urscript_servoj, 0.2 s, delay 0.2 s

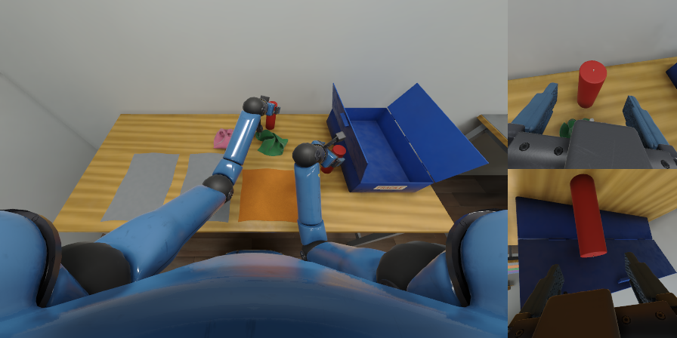R joints -10 6 128 -49 -99 -139, 510 -306 192, 47 -67 -57, 82 57 0, 88. L joints -22 42 71 0 -58 0, 784 -69 196, 76 -31 -57, -38 -93 0, 94. Torso joints 617. Base. Head 0 58. Camera 99 0 728, 53 0 -85, 0 -100 0
servoj([-0.1808, 0.1092, 2.2335, -0.8562, -1.7219, -2.4192]) # right
rq_move(16) # right
servoj([-0.3835, 0.7310, 1.2382, 0.0052, -1.0091, -0.0041]) # left
rq_move(0) # left
set_torso([0.617])
set_base([0.000, 0.000, 0.0000])
set_head([-0.0013, 1.0110])

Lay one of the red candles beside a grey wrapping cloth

servoj([-0.1802, 0.1212, 2.2416, -0.8579, -1.7348, -2.4346]) # right
servoj([-0.3833, 0.7381, 1.2455, 0.0053, -1.0230, -0.0041]) # left
set_torso([0.572])
set_base([0.000, 0.000, 0.0002])
